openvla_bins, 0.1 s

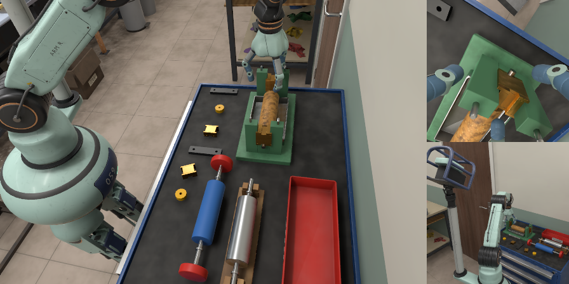R 159 -185 850, 12 67 73, 97 9 -24, 83, tips 0 -50 147, 43 25 147, -43 25 147. Base. Camera 1572, -12 -67 -74

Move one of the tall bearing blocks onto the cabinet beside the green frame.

128 128 128 128 128 128 115 128 128 128 130 129 130 126 129 130 128 128 128
